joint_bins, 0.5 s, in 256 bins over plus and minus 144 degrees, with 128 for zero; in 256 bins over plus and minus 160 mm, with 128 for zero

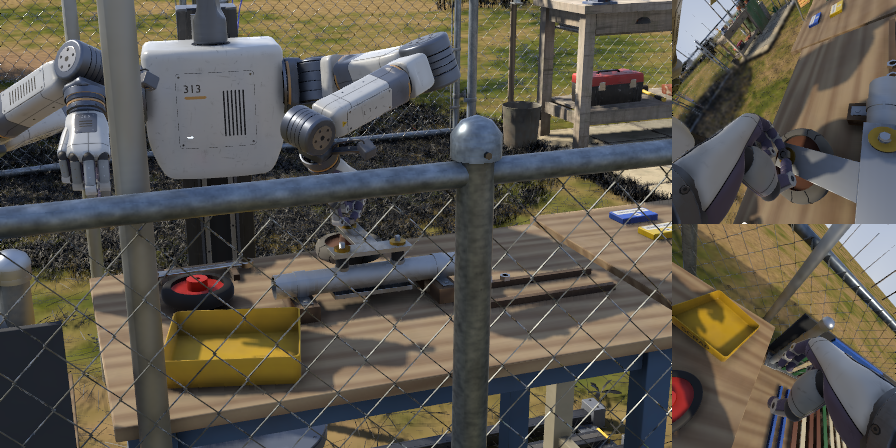R joints 82 44 -57 102 -121 95 -132, 604 -208 222, 0 0 -100, 100 -1 0, 48, tips 15 15 124, 24 78 125, 6 79 125, -10 40 66, -21 39 60. L joints 106 32 -112 95 116 -111 -159, 465 209 103, 0 0 -100, 78 -63 0, 5, tips 18 -32 107, 18 -61 109, 6 -43 74, -10 -40 66, -21 -39 60. Torso joints 594. Base. Camera 2090 -86 651, -94 16 -31, 17 98 -2

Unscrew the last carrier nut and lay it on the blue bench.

128 128 128 128 128 128 128 129 128 128 128 128 128 128 128 128 128 128 128 128 128 128 128 127 134 128 122 143 138 158 0 129 122 126 129 133 126 128 128 124 128 128 124 129 127 124 128 128 128 128
